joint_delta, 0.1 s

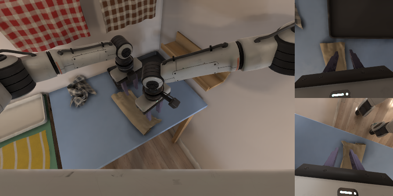R joints 88 12 -113 96 82 -69 46, 412 -28 46, 5 -5 -100, -64 76 -7, 46. L joints 74 18 -90 70 75 -77 -87, 549 82 46, 7 -3 -100, 63 -78 7, 46. Torso joints 376. Base. Head 0 56. Camera 141 0 573, 56 0 -83, 0 -100 0

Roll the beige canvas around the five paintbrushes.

R496492508516497494524506 L504527498523503490495506 T502 B500500500
